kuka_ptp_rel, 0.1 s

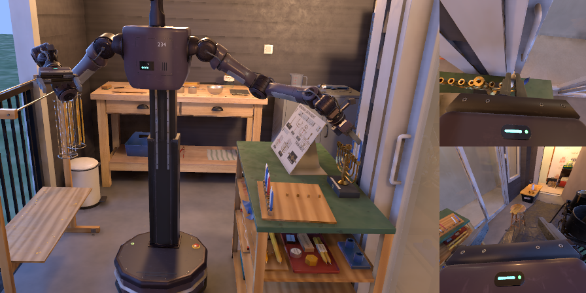R joints -8 44 36 130 -66 -3 -114, 493 -265 456, 77 54 -34, 58 -81 3, 110. L joints -2 57 28 60 -19 -64 -98, 352 864 261, -4 73 -68, 100 5 0, 8. Torso joints 894. Base. Camera 1841 309 725, -95 0 -33, -2 100 4

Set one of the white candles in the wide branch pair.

L: PTP_REL {A1 0.28, A2 0.06, A3 -0.48, A4 -0.41, A5 0.19, A6 0.27, A7 0.03}
L: GRIP(5.2)
